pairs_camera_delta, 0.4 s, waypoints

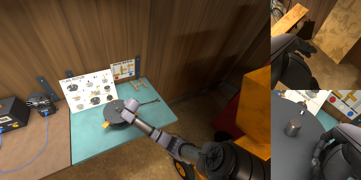R -59 162 874, 0 71 70, -27 -68 69, 5, tips 12 31 109, 22 57 110, 5 45 63, -12 43 56, -28 40 51. L -563 428 42, -82 39 42, 3 -71 71, 96, tips 15 12 123, 26 -105 124, 5 -106 125, -16 -106 122, -40 -102 103. Base. Head -58 45. Camera 854, 0 -71 -71

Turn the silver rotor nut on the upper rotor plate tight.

R: position x=+2 y=+0 z=+0 rotation rx=+0.1 ry=+12.0 rz=+11.7 grip=-5 thumb thumb_x=+8 thumb_y=+21 thumb_z=-11 index index_x=-1 index_y=-18 index_z=-13 middle middle_x=+0 middle_y=+0 middle_z=+0 ring ring_x=+0 ring_y=-1 ring_z=+0 little little_x=+0 little_y=+0 little_z=+0 | L: position x=+1 y=+0 z=+0 rotation rx=+0.0 ry=+0.1 rz=+0.0 thumb thumb_x=+0 thumb_y=+0 thumb_z=+0 index index_x=+0 index_y=+0 index_z=+0 middle middle_x=+0 middle_y=+0 middle_z=+0 | base forward=+0 left=+0 turn_left=+0.0
